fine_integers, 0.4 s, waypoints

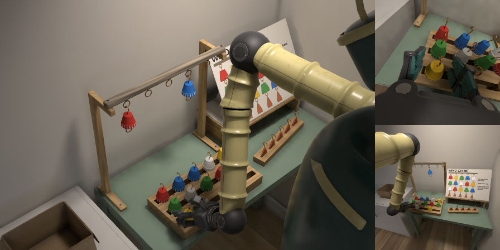R 593 76 81, 81 13 -58, 15 -99 -1, 63. Camera -308 685 1403, 63 -42 -66, -55 -83 1
59263,7565,8110,-27174,-2036,-14069,6260

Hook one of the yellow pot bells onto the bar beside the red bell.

59361,7658,7827,-27186,-2050,-14026,6258
